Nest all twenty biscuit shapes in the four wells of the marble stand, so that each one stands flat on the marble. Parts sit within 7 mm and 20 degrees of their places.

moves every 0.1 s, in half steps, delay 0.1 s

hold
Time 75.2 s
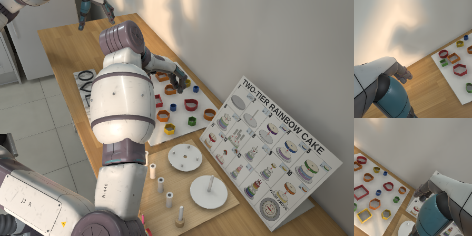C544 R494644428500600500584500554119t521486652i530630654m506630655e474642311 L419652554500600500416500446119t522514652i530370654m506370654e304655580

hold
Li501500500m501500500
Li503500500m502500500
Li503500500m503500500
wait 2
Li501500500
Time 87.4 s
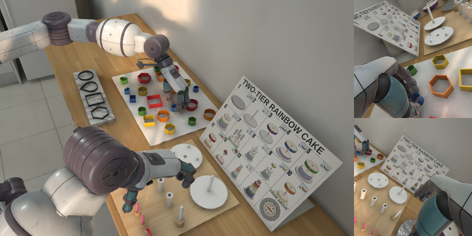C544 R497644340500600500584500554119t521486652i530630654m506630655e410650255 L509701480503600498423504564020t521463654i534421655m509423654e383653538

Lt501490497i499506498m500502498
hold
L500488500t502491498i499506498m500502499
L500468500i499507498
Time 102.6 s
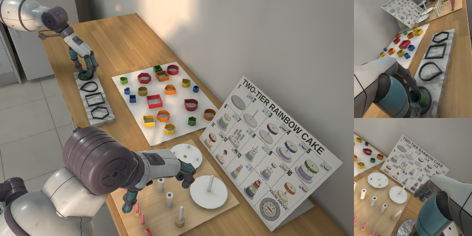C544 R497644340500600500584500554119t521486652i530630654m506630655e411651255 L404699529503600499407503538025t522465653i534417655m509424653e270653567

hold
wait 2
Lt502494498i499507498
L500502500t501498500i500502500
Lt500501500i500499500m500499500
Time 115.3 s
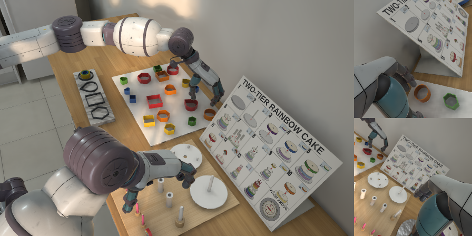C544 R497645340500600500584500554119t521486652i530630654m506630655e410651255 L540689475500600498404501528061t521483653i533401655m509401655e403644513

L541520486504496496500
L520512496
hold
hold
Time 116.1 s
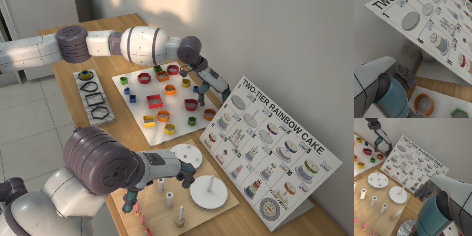C544 R497645340500600500584500554119t521486652i530630654m506630655e410651255 L547694472502600500403502526061t521483653i533401655m509401655e410647500

L497528503
L499528499
L500524497
L500514500e501502501
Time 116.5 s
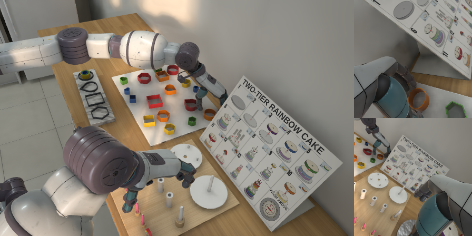C544 R497644340500600500584500554119t521486652i530630654m506630655e410651255 L546700473502600500403502526061t521483653i533401655m509401655e409651503

Le503496500
hold
hold
Lt500498500i500502500m500502500
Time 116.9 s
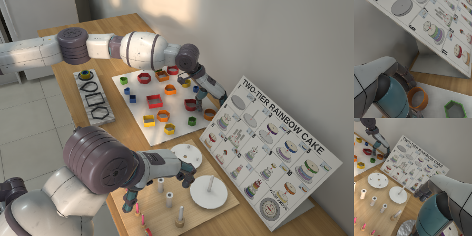C544 R497644340500600500584500554119t521486652i530630654m506630655e410651255 L546701473502600500403502526061t521483653i533401655m509401655e409651503

Lt500495500i500505500m500505500
Lt500491500i500508500m500509500
Lt500490500m500505500
Lt500496500i500505500m500505500
Lt500501500i500501500m500501500
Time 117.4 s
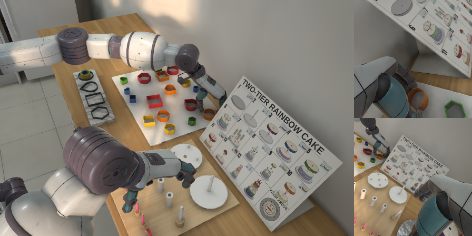C544 R497644340500600500584500554119t521486652i530630654m506630655e410651255 L546701473502600500403502526046t521475653i533408655m509409655e409651503

Lt501498499i500503499m500502499
Lt501492499i500504499m500503499
L500496500t501490498i500505499m500504499
L500478500
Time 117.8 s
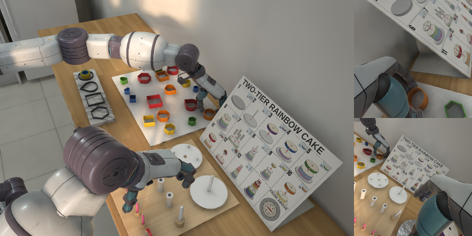C544 R497644340500600500584500554119t521486652i530630654m506630655e410651255 L546701473502600500403502526043t521474653i534409654m509412654e409651503

L500460500t501491498i499508499m500504499
L494454503500502500500
L483458506
L458462518499504501500t501491499e465476558
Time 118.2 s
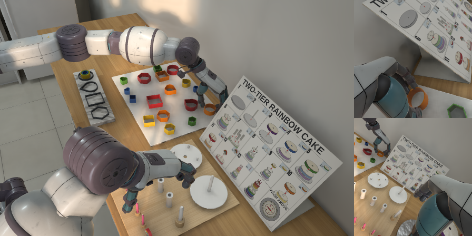C544 R497644340500600500584500554119t521486652i530630654m506630655e410651255 L545693473502600500404502527041t521473653i534410655m509414653e408648503

L428468531e441476596
L402480543497506500500e424484617
L387490548497508500500e410492621
L380498550499506501500e402500614
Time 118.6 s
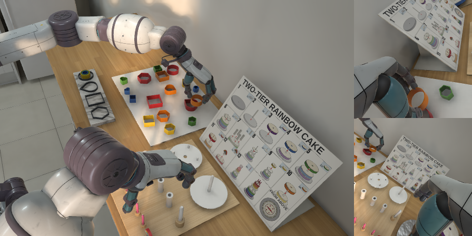C544 R497644340500600500584500554119t521486652i530630654m506630655e410651255 L528688480503600500405503530040t521473653i534410655m509414653e397643521

L379500548499506504500e402498600
L380502547499508504500e400504590
L381500548497508503500e395506583
L380504550497506503500e395506575
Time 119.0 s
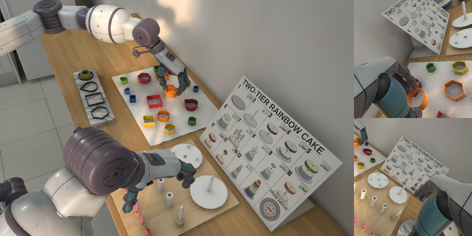C544 R497645340500600500584500554119t521486652i530630654m506630655e410651255 L502687490504600500406503535040t521473653i534410655m509414653e375643544

L380500550499506504500e392504566
L379500548499508504500e395508558
L379500548497508503500e387512554
L380504550497506503500e386514547
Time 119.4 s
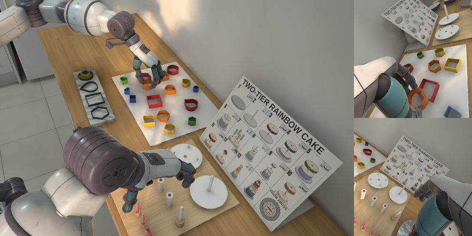C544 R497645340500600500584500554119t521486652i530630654m506630655e410651255 L476687501503600500408503539040t521473653i534410655m509414653e351644559

L380502550499506504500e385508538
L379500548499506504500e379508533
L380500547500506503500e381510525
L381502548500508503500e379510518
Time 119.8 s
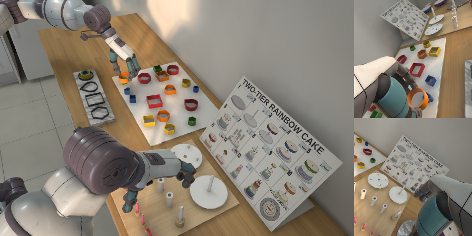C544 R497644340500600500584500554119t521486652i530630654m506630655e410651255 L453687510503600499410503542040t521473653i534410655m509414653e325646568

L380502550497508503500e374514512
L380504550497506503500e373514505
L381506548500506503500e374514497
L394510543500506503500e388512491
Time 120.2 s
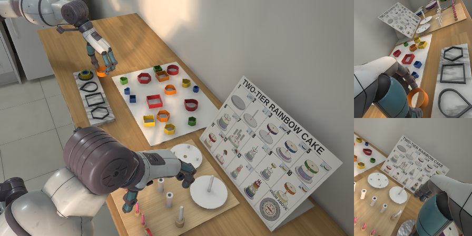C544 R497645340500600500584500554119t521486652i530630654m506630655e410651255 L424688522503600499412503547040t521473653i534410655m509414653e297649571

L408512537499506504500e402508488
L434514526t502491499
L458514518499502501500
L481510509
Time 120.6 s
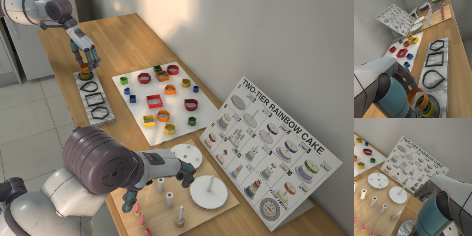C544 R496644340500600500584500554119t521486652i530630654m506630655e410651255 L406690529503600499414503550040t521473653i534410655m509414653e276651569

hold
hold
L500500500
L499504499
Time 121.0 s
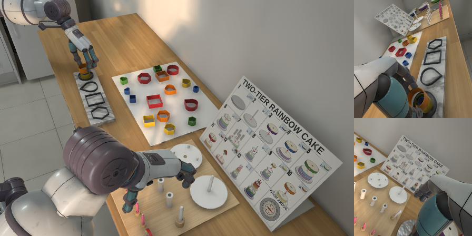C544 R497645340500600500584500554119t521486652i530630654m506630655e410651255 L405691530502600499414503550040t522473653i534410655m509415653e273652568

L497508497
L499512499
L500512500
L500512500
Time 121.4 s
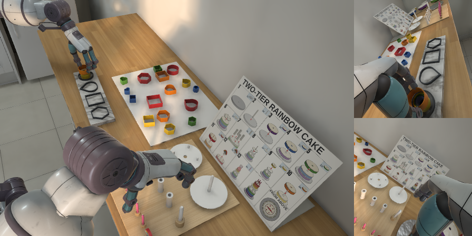C544 R497644340500600500584500554119t521486652i530630654m506630655e410651255 L405693529502600499414503550040t522473653i534410655m509415653e273652568

L500512500
L499512501
L499512501
L500510500
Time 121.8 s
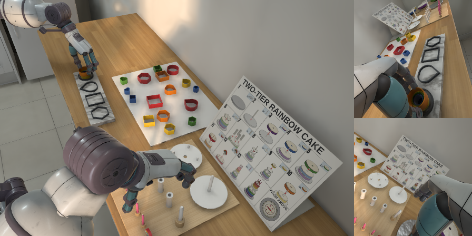C544 R497644340500600500584500554119t521486652i530630654m506630655e410651255 L404696529502600499414503550040t522473653i534410655m509415653e273653568

L500510500
L500512500
L500512500
L500512500
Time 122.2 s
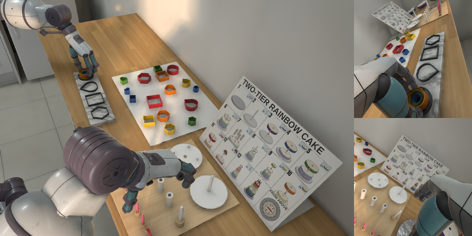C544 R497644340500600500584500554119t521486652i530630654m506630655e410651255 L405698529502600499414503550040t522473653i534410655m509415653e272653568

L500512500
L500508500
L500500500
hold
hold
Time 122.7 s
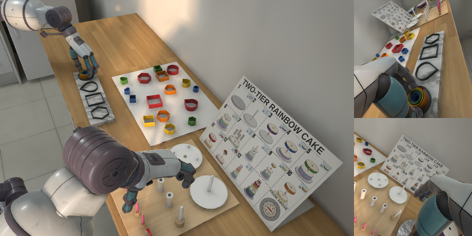C544 R497644340500600500584500554119t521486652i530630654m506630655e410651255 L404699529502600499414503550040t521473653i534410655m509415653e272654568

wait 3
L500502500t502492499i499506499m500501500
Lt501497500i500503500
Lt500501500i500499500m500499500
hold
Lt500501500i500499500m500499500
Li500499500m500499500
Lt500502500i500498500m500497500
L500498500t500506500i500493500m500492500
L500482500t500508500i500492500m500491501
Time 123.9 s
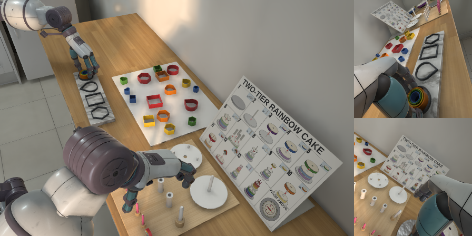C544 R497644340500600500584500554119t521486652i530630654m506630655e410651255 L404699529502600499414503550046t521476653i534407655m509411654e272654568

L501464501t500505500i500495500
L503462500500492500500i499500500
L507470496500480500500t500499500
L519470491500468500500i500502500m500499500
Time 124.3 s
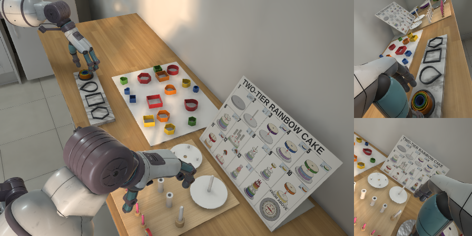C544 R497644340500600500584500554119t521486652i530630654m506630655e410651255 L405693529502600499411503546059t521482653i534402655m509404655e272653568

L535468483500458500500
L550474473500450500500
L561484467500444500500e573476510
L568492465503440500500
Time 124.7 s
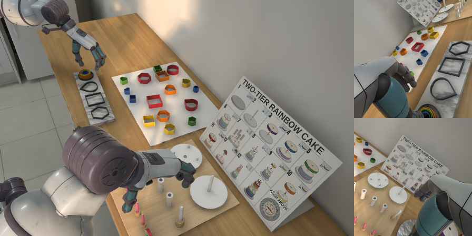C544 R496644340500600500584500554119t521486652i530630654m506630655e410651255 L413687525502600499401502514058t521481653i534403655m509403655e279651569

L569496464503440500500
L569500464501440499500
L568502465503440497500e623478497
L568504465504440498500e634474488
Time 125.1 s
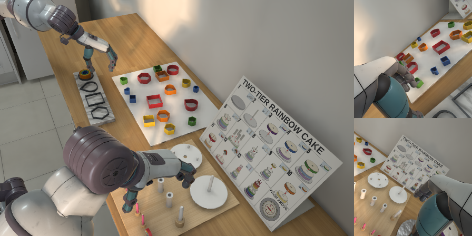C544 R497644340500600500584500554119t521486652i530630654m506630655e411651255 L428686518502600500405502469058t521481653i534403655m509403655e300646571

L569504464503438500500e646478478
L568508462503438500500e646480469
L567514464504440501500e643482461
L560518468504446501500e633492454
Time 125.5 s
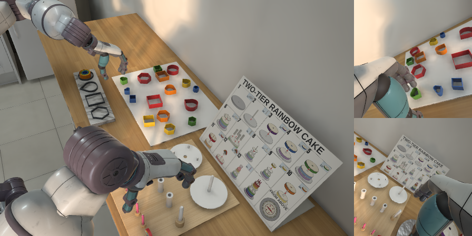C544 R497644340500600500584500554119t521486652i530630654m506630655e410651255 L443687510503600501429503430058t521481653i534403655m509403655e330641567

L550522473504454501500e607496458
L536518482503466500500e577492465
L521514489503478500500e549488474
L508508494501490501500e524490486
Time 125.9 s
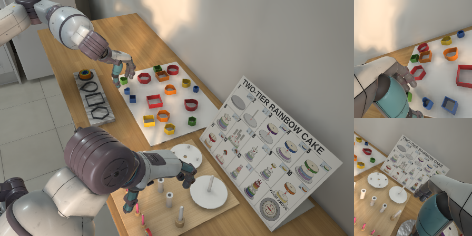C544 R497645340500600500584500554119t521486652i530630654m506630655e411651255 L452691506502600503452503412058t521481653i534403655m509403655e352640558

hold
hold
hold
hold
hold
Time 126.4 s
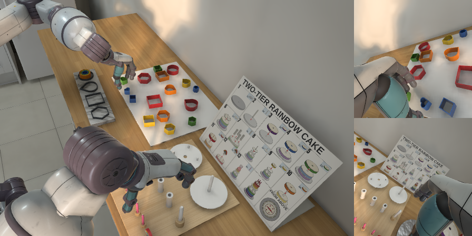C544 R497645340500600500584500554119t521486652i530630654m506630655e410651255 L453692505501600503456504410058t521481653i534403655m509403655e355639557

L503516497500498500500t500496500i500504500m500504500
L504530493500496500500t500493500i500507500m500507500
L504534496t500490500i500510500m500510500
L503528497t500499500i500501500m500501500
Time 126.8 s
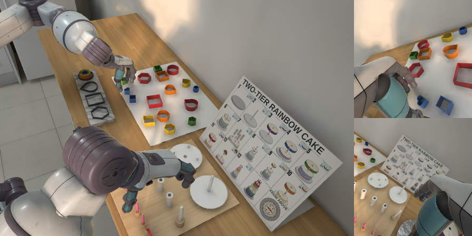C544 R497644340500600500584500554119t521486652i530630654m506630655e410651255 L454696504501600503458503410048t521476653i534408655m509408655e357640556

L499528499t501495499i499502499m500502499e504512498
L499524499t500499500i500503500m500503500e499504501
L500514500t500496500e499504501
Lt500497500i500503500m500504500
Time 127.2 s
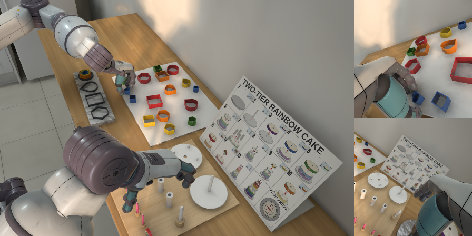C544 R497644340500600500584500554119t521486652i530630654m506630655e410651255 L454701504501600503458504409039t521472653i534412654m509412654e357643556

Lt500496500m500501500
Lt500499500i500501500m500501500
L500500500t500499500
Lm500501500
Lt500496500i500503500m500504500
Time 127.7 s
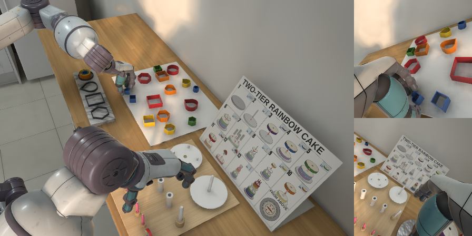C544 R497644340500600500584500554119t521486652i530630654m506630655e410651255 L454702504501600503458504410034t522469653i534415654m509415654e357643556

Lt500493500i500507500m500508500
Lt500490500i500510500m500510500
Lt500496500i500505500m500505500
Lt500500499i500501500m500500499
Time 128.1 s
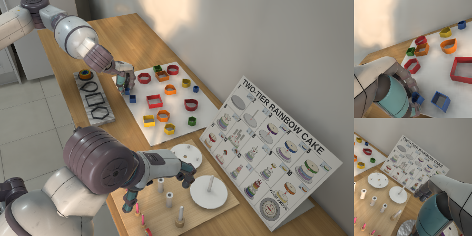C544 R497644340500600500584500554119t521486652i530630654m506630655e410651255 L454702504501600503458504409020t521463654i534421655m509424655e357643556

Lt501496498i499502498m500500499
Lt501492498i499504499m500502499
Lt502490498i499505498m500503499
L500496500i499506499
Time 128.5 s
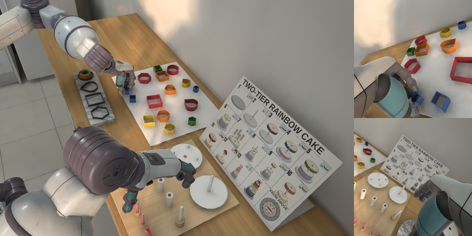C544 R497644340500600500584500554119t521486652i530630654m506630655e410651255 L454702504501600503458504409019t521461653i534420655m509425653e357643556

L500478500i499508498m500502499
L500462500
L500464500500508500500
L497476500500518500500t502492498m500501500
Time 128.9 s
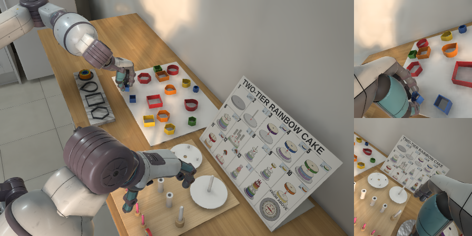C544 R497644340500600500584500554119t521486652i530630654m506630655e410651255 L454696504501600503457504410017t521461653i534420655m509427652e357642556

L490478502500530500500e461488518
L483474503499540499500e440484526
Re500500500 L473474505499550499500
L462476506499556499500
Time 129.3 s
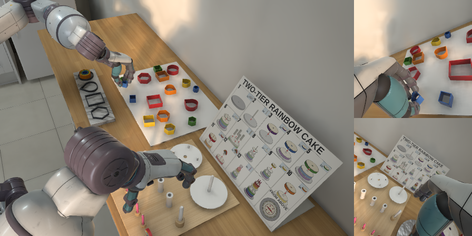C544 R497644340500600500584500554119t521486652i530630654m506630655e410651255 L451691504502600503436504424016t521460652i534420655m509428652e349639560

L455486507499558499500e398510536
L456486509499558499500e398508531
L454494506497560500500e400514525
L454498506497560500500e400518522
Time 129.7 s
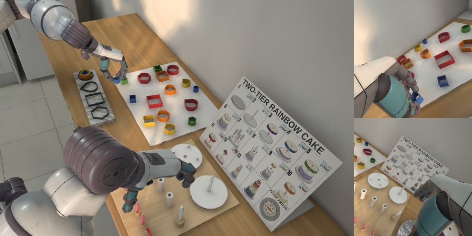C544 R497644340500600500584500554119t521486652i530630654m506630655e410651255 L442688506503600503409504458016t521460652i534420655m509428652e329640567

L452498507497558500500
L454500509497558500500t503492498i498509498
L455502507497560500500
L455504507497560500500
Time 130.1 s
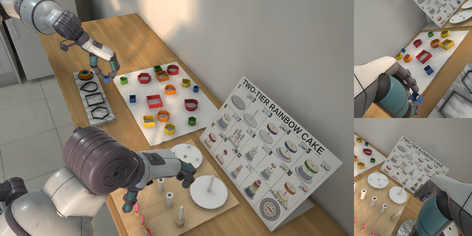C544 R497644340500600500584500554119t521486652i530630654m506630655e410651255 L432688507503600501400503501016t521461652i534420655m509428652e310644570

L455504507497558500500e441514502
L455508507497558500500e450514500
L456512509497558500500e462518500
L458518507499558501500
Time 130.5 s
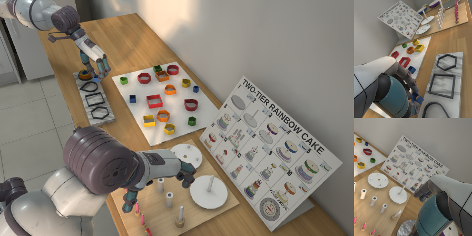C544 R497644340500600500584500554119t521486652i530630654m506630655e410651255 L422689508504600499410504544016t521461653i534420655m509428652e297647571

L465520506499552501500
L472520504497546503500
L480518504497534503500
L489514500499522501500
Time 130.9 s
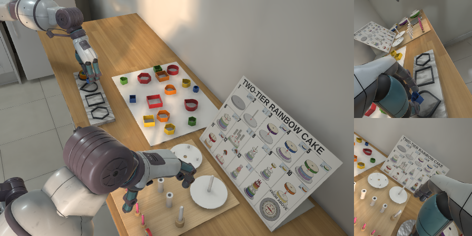C544 R497644340500600500584500554119t521486652i530630654m506630655e410651255 L415693509503600498433504574016t521461653i534420655m509428652e293652571

hold
hold
L500500500
L500500500499502501500
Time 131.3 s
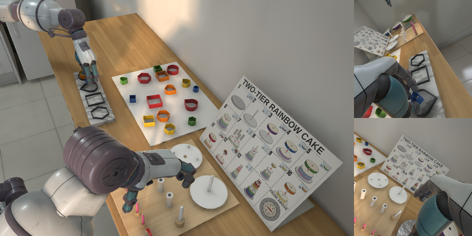C544 R497644340500600500584500554119t521486652i530630654m506630655e410651255 L414694509503600497437504578016t521461653i534420655m509428652e294654571

hold
hold
L500502500500498500500
L500504500501494501500
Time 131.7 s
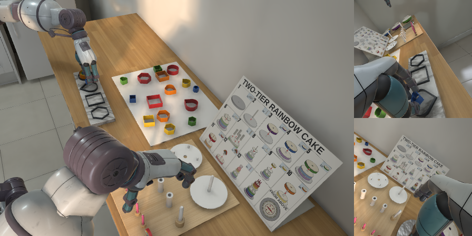C544 R497644340500600500584500554119t521486652i530630654m506630655e410651255 L414694509502600496438504578016t521461653i534420655m509428652e295654571

L500508500501492501500
L501510499500494500500
L501512499e494496500
L500512500
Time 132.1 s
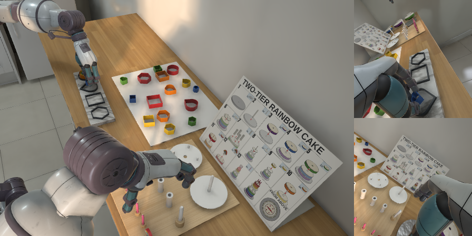C544 R497644340500600500584500554119t521486652i530630654m506630655e410651255 L414696509502600497435504576016t521461653i534420655m509428652e294654571

L500512500
Lt504493498i499510497
L500504500
L500506500
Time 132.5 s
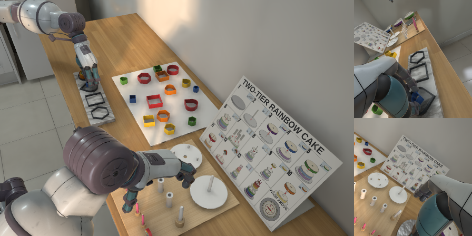C544 R497645340500600500584500554119t521486652i530630654m506630655e410651255 L414698509502600497435504576017t521461653i534420655m509428652e294654571

L500510500
L500510500
hold
hold
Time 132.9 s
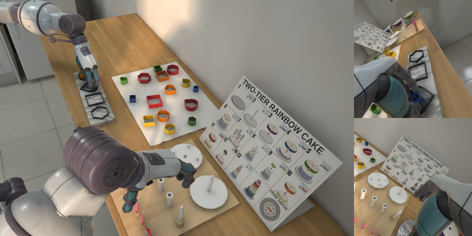C544 R497644340500600500584500554119t521486652i530630654m506630655e410651255 L414700509502600497435504576017t522462653i534421655m509428652e293654571

hold
L500504500501498499500
L500508500
L500500500500500500500
hold
